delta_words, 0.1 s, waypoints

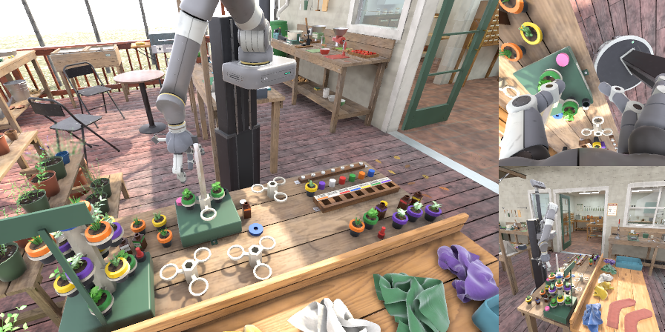R -257 562 819, 2 100 -1, 12 1 99, 62, tips 0 -44 176, 30 124 157, 0 42 178, -30 124 157. Base. Camera 1520, -1 55 83, 100 2 0

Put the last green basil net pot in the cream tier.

R right 118 up 8 away 22 tipaway 1 ccw 15 tipright 3 open 2t500499500i500499501m500501500r500500500 B500500499
